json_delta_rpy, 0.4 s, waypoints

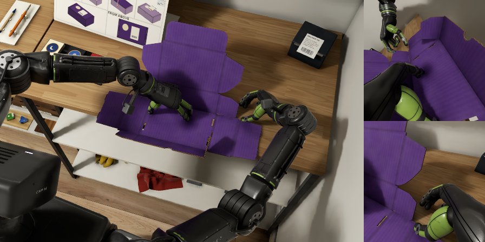R 617 -288 30, -16 57 -81, 96 28 0, 36, tips 15 21 124, 23 72 125, 6 73 125, -10 40 66, -22 39 60. L 530 -70 15, 7 -1 -100, -21 98 -3, 96, tips 16 11 122, 24 -106 124, 7 -106 125, -10 -40 66, -21 -39 60. Base. Camera -35 -328 1068, 46 17 -87, 37 -93 1

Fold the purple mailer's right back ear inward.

{"right": {"position": {"x": -19.2, "y": 22.5, "z": 7.6}, "rotation": {"roll": -0.1, "pitch": -0.1, "yaw": -0.2}, "grip": 0.28, "thumb": {"thumb_x": 0.0, "thumb_y": 4.4, "thumb_z": -1.0}, "index": {"index_x": 0.0, "index_y": -1.0, "index_z": 0.0}, "middle": {"middle_x": 0.0, "middle_y": -2.3, "middle_z": -1.0}, "ring": {"ring_x": 0.0, "ring_y": 1.0, "ring_z": 0.0}, "little": {"little_x": 1.0, "little_y": 0.0, "little_z": 0.0}}, "left": {"position": {"x": -2.8, "y": 1.5, "z": -12.1}, "rotation": {"roll": 1.0, "pitch": 0.5, "yaw": -0.1}, "thumb": {"thumb_x": 1.3, "thumb_y": -3.9, "thumb_z": 0.9}, "index": {"index_x": 0.0, "index_y": -0.5, "index_z": 0.2}, "middle": {"middle_x": -0.9, "middle_y": -2.0, "middle_z": 1.0}, "little": {"little_x": 0.5, "little_y": 0.0, "little_z": -0.7}}, "base": {"forward": 0.1, "left": -0.1, "turn_left": 0.0}}
